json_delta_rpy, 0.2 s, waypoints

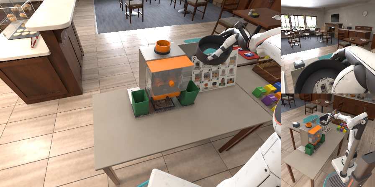R 799 31 455, 35 54 -76, 93 -26 25, 136, tips 21 -28 168, 30 162 168, 6 160 173, -17 155 170, -40 152 142. Base. Camera 16 183 827, 63 23 -74, 34 -94 0

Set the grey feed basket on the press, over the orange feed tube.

{"arm": {"position": {"x": -12.2, "y": 61.7, "z": 28.3}, "rotation": {"roll": 0.8, "pitch": -0.7, "yaw": 5.0}, "thumb": {"thumb_x": -2.0, "thumb_y": 23.5, "thumb_z": 6.0}, "index": {"index_x": -0.2, "index_y": -15.8, "index_z": 4.9}, "middle": {"middle_x": 0.6, "middle_y": -14.5, "middle_z": 2.6}, "ring": {"ring_x": 0.6, "ring_y": -5.3, "ring_z": 1.5}, "little": {"little_x": 0.0, "little_y": 0.5, "little_z": -0.5}}, "base": {"forward": 0.0, "left": 0.1, "turn_left": 0.0}}
